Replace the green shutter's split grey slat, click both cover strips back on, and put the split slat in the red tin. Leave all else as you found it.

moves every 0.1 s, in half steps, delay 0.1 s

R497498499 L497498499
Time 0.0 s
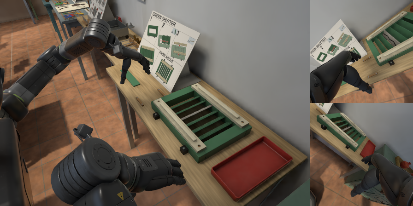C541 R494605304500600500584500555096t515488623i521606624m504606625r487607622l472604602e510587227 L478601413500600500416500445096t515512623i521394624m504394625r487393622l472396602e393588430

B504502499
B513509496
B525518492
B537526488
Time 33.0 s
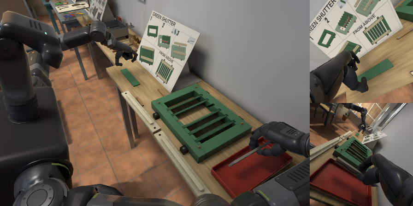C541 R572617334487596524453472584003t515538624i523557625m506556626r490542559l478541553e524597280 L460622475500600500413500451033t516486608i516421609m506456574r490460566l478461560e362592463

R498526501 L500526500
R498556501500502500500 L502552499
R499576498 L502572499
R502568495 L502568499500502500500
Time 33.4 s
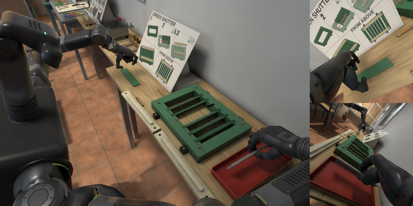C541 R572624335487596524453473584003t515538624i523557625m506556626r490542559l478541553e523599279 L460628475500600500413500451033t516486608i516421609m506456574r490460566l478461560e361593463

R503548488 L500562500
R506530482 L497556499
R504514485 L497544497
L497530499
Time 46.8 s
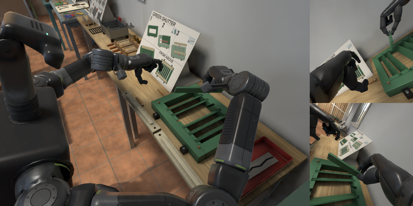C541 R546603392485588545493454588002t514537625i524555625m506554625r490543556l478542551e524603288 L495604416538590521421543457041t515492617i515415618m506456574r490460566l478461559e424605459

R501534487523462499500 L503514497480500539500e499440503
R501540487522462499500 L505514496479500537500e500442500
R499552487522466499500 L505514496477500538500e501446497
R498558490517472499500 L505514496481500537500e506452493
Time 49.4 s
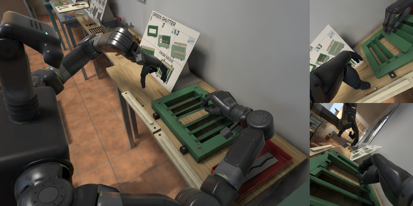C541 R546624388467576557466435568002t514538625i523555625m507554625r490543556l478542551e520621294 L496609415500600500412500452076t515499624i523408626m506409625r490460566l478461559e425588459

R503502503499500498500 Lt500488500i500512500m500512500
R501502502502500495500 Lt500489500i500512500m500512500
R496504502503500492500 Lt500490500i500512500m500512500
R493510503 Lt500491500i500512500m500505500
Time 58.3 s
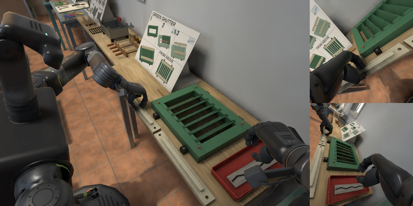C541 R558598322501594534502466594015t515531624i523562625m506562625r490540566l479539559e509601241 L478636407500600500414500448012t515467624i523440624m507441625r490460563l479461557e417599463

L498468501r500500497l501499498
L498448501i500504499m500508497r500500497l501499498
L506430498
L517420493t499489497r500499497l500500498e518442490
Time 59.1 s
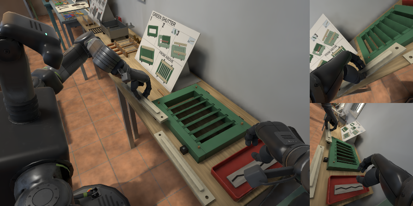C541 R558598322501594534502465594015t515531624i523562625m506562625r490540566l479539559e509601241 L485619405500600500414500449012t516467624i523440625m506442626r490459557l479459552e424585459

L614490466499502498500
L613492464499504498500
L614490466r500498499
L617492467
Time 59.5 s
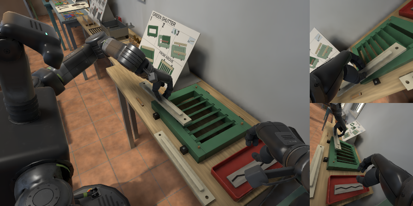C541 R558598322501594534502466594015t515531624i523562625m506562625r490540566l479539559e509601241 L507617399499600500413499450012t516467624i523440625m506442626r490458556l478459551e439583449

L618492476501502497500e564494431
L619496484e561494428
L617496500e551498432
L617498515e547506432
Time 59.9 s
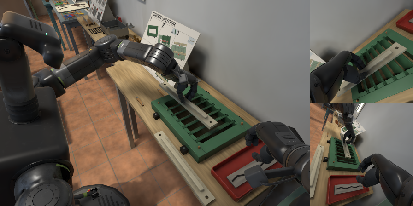C541 R558598321501594534502466594015t515531624i523562625m506562625r490540566l479539559e509601241 L529615394499600500413499451012t516467624i523440625m506442626r490457556l478458551e451582437

L615500529e545506428
L612504539e541508424
L595516538e539512424
L570530531
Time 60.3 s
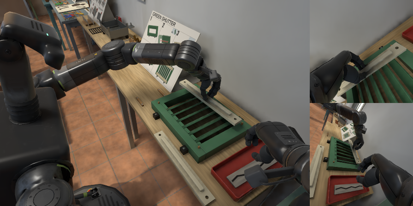C541 R558598322501594534502466594015t515531624i523562625m506562625r490540566l479539559e509601241 L551616398499600500413499451012t516467624i523440625m506442626r490457556l478458551e460582423

L538534518
L516524511
hold
Lt498489497
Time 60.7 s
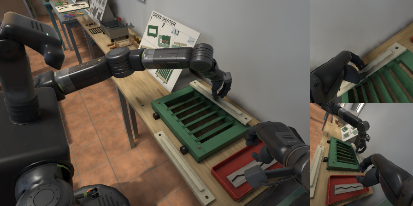C541 R558598322501594534502466594015t515531624i523562625m506562625r490540566l479539559e509601241 L561621402499600500413499451012t516467624i523440625m506442626r490457556l478458551e464585415

hold
hold
hold
L495502504497508497500
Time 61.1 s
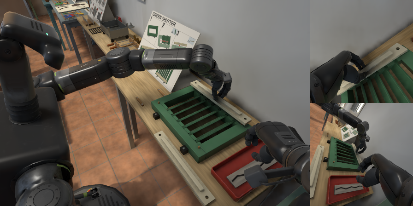C541 R558598321501594535502465594015t515531624i523562625m506562625r490540566l479539559e509601241 L561621402500600500413500451012t515467624i523440625m506441626r490457556l478458551e464585415

L495504504494514496500
L496504506494512496500
hold
hold
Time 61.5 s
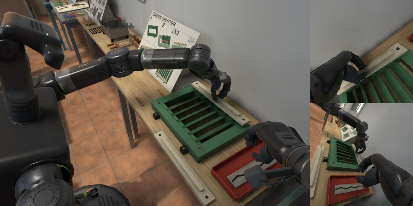C541 R558598322501594534502466594015t515531624i523562625m506562625r490540566l479539559e509601241 L561623402501600498410500457012t515467624i523440625m506441626r490457556l478458551e463587419

hold
hold
hold
L494496502
hold
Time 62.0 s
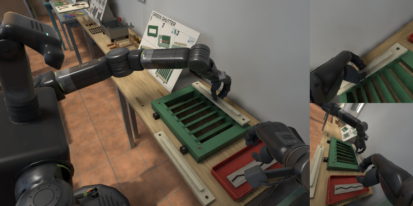C541 R558598321501594534502465594015t515531624i523562625m506562625r490540566l479539559e509601241 L561623402502600497410500457012t515467624i523440625m506441626r490457556l478458551e463587419

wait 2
L497498499
L497500499
L497506499
L496510500
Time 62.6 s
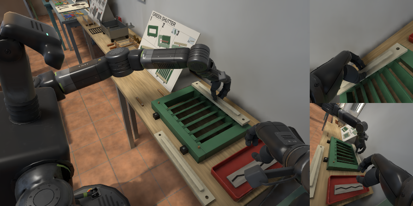C541 R558598322501594534502465594015t515531624i523562625m506562625r490540566l479539559e509601241 L561623402502600497410501457012t515467624i523440625m506441626r490457556l478458551e463587419

L496514500
L496514500
L496510502
hold
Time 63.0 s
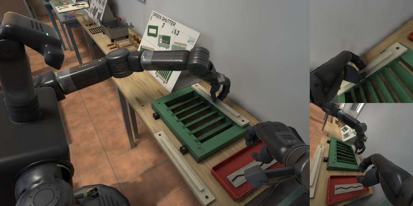C541 R558598322501594534502465594015t515531624i523562625m506562625r490540566l479539559e509601241 L561625402502600497410501457012t515467624i523440625m506441626r490457556l478458551e463589420

L496502502501500502500
hold
hold
hold
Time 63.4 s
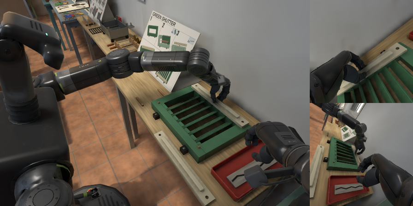C541 R558598321501594535502465594015t515531624i523562625m506562625r490540566l479539559e509601241 L561626402502600498410500457012t515467624i523440625m506442626r490457556l478458551e463589419

L496508502
L496516502
L496524502
L496530502
L496532502m499506498
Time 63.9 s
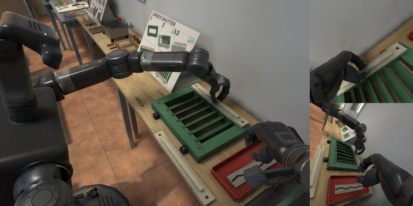C541 R558598321501594535502465594015t515531624i523562625m506562625r490540566l479539559e509601241 L561626402502600498410501457012t515467624i523440625m506442625r490457556l478458551e463589419

L498528501t501488496i500502499m499507497
L498520501
L496510502
L496500502
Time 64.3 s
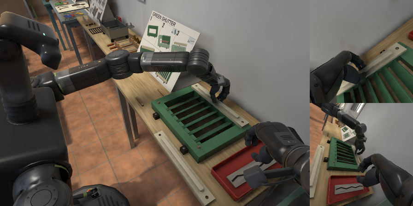C541 R558598321501594534502465594015t515531624i523562625m506562625r490540566l479539559e509601242 L561626402502600498410501457012t515467624i523440624m506441625r490457556l478458551e463590419

L496492502
L496490502
hold
L496490500
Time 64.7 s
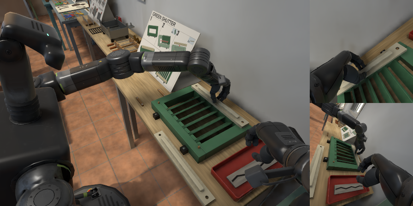C541 R559598322501594534502466594015t515531624i523562625m506562625r490540566l479539559e509601241 L561626402501600498410500457012t516467624i523440624m506441625r490457556l478458551e463589419

hold
hold
L496496502t500494499i500501500m500504499
L496504502t500504501i500499500m500498500
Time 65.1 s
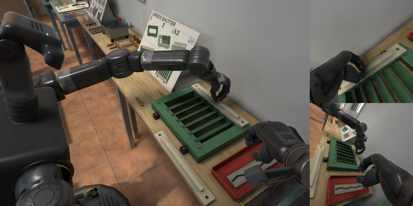C541 R558598321501594535502465594015t515531624i523562625m506562625r490540566l479539559e509601241 L561624402502600498410501457004t516461622i523441624m506443625r490457556l478458551e463588419

Lt500507502i500497501m500497501
L498506501500500500500t500508501i500497500m500496501
Lt499509501i500496500m500496500
L495500498t499509501i500496500m500496500
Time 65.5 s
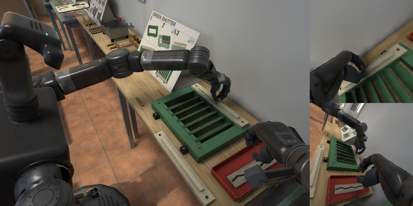C541 R558598322501594535502465594015t515531624i523562625m506562625r490540566l479539559e509601241 L561624402502600498410501457009t516463622i523438624m506440625r490457556l478458551e463588419

L491470495t499512502m500496500e501476493
L486436488i500499500m500497500e498448490
L470430465500498500500t500503500i500499500m500496500r500501502l500501504e493444494
L450452434i500498501r500502506l500501503e492462501
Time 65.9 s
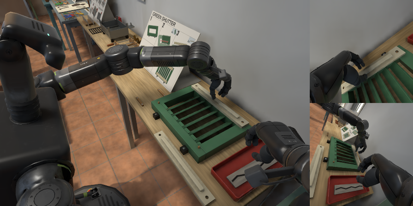C541 R558598322501594534502466594015t515531624i523562625m506562625r490540566l479539559e509601241 L560618401502600498410501457024t515474624i523435624m506435625r490457556l478458551e463584419

L435484415501498502500t500499500r500502504l501502506e492482508
L431502410501498502500r500502506l501501504
L430512408501496502500r500501505l500500503
L429512404l500500502
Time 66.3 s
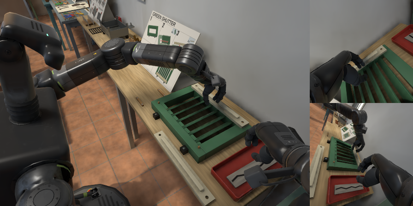C541 R558598321501594534502466594015t515531624i523562625m506562625r490540566l479539559e509601241 L549615385501600499410501456026t515474624i523433625m506433625r490460563l479461557e461579421

L428512403
L426512403501498502500r500500501e510492472
L429514406l501500501e513490464
L429512406501498502500e510478459
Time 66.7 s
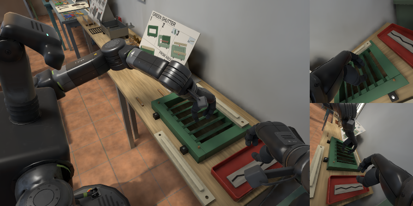C541 R558598321501594535502465594015t515531624i523562625m506562625r490540566l479539559e509601241 L536618367501600499411501454026t515474624i523433625m506433625r490460565l478461559e462578418

L429512404501498502500e511472450
L429510406e510470443
L429512406501498502500
L432512412501498502500e512486436
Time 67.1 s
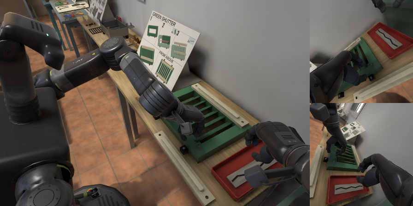C541 R558598321501594535502465594015t515531624i523562625m506562625r490540566l479539559e509601241 L523620349501600500412501453026t515474624i523433625m506433625r490460566l479461560e464573410

L455506441e506486454
L477500473
L495500498
hold
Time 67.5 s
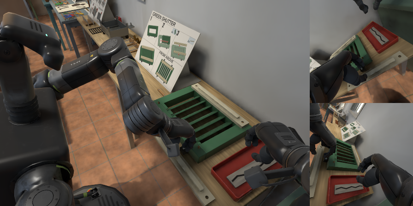C541 R558598321501594535502465594015t515531624i523562625m506562625r490540566l479539559e509601241 L516622339500600501412501452026t515474624i523433625m506433625r490460566l479461560e465571402

hold
hold
L497522499500498500500
L497548497
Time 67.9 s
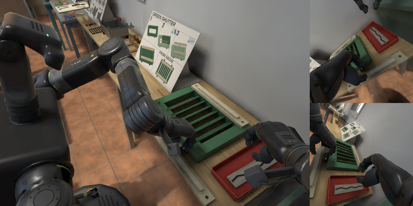C541 R558598321501594535502465594015t515531624i523562625m506562625r490540566l479539559e509601241 L516622339500600500412500452026t515474624i523433625m506433625r490460566l479461560e465571402

L497564497
L497556499
L496542502
L496530502
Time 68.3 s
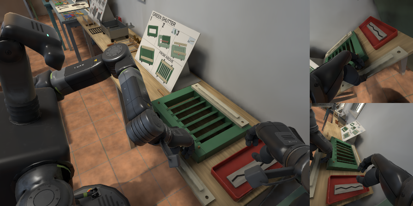C541 R558598321501594534502466594015t515531624i523562625m506562625r490540566l479539559e509601241 L516633339500600500413500451026t515474624i523433625m506433625r490460566l479461560e467576401

L496516502
L498506501
hold
hold
hold
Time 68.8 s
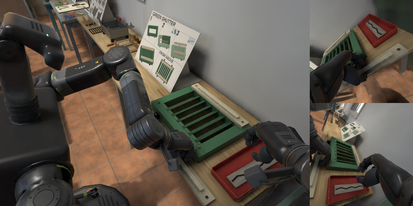C541 R558598321501594535502465594015t515531624i523562625m506562625r490540566l479539559e509601241 L516636339500600500413500451026t515474624i523433625m506433625r490460566l479461560e467579401

Lt500498500i501503500m501503500
Lt500496500i500505500m501505500
Li500505500m500505500
Lt500496500i500506500m500505500
Lt500497500i500506500m500505500
Lt500497500i500506500m500506500
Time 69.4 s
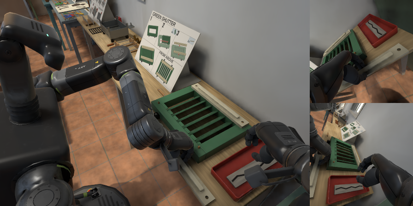C541 R558598322501594534502465594015t515531624i523562625m506562625r490540566l479539559e509601241 L516636339500600500413500451017t515470624i524438626m506438626r490460566l479461560e467578401

Lt500501500i500502499m500501499
Lt500495498i499503498m500502498l500500499
Lt501489497i499504498m499503498r500500497l500500497
Lt501486496i499505498m499505498
